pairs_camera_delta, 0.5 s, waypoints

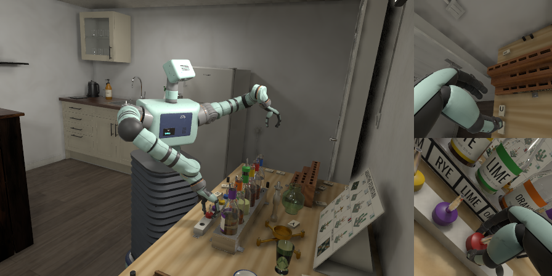R 11 314 1124, -7 97 25, 90 16 -40, 25, tips 13 20 104, 18 58 105, 3 57 105. L 363 -70 1498, -6 96 26, -97 0 -24, 44, tips 13 -11 105, 18 -68 105, 3 -68 106. Base. Camera 1448, 6 -97 -25

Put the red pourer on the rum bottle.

R: position x=+13 y=-56 z=-6 grip=-15 thumb thumb_x=+2 thumb_y=+21 thumb_z=-6 index index_x=-1 index_y=-14 index_z=-4 middle middle_x=+1 middle_y=-8 middle_z=-3 | L: position x=+0 y=+0 z=+0 grip=+1 thumb thumb_x=+0 thumb_y=+0 thumb_z=+0 index index_x=+0 index_y=+0 index_z=+0 middle middle_x=+0 middle_y=+0 middle_z=+0 | base forward=+0 left=+0 turn_left=+0.0
